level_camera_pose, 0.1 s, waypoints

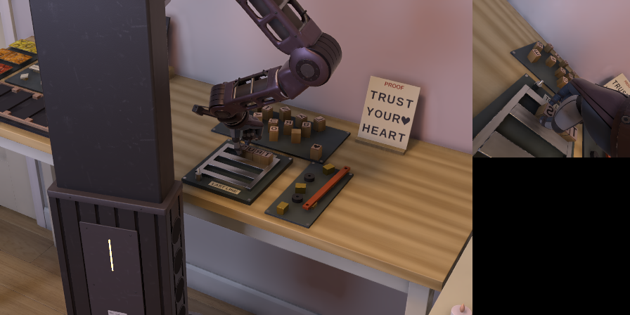R 13 998 1626, 2 100 -1, 52 0 85, 10, tips 13 23 104, 13 54 105, 5 37 53, -8 36 47, -18 35 43. Base. Camera 1858, 0 53 85, 100 1 0
R503749657502600499552500585010t500500500i500500500m500500500r500500500l500500500 B500500500

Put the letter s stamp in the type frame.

R503750657503600499552500585015t500496500i500504500r500499501l501499501 B501500500
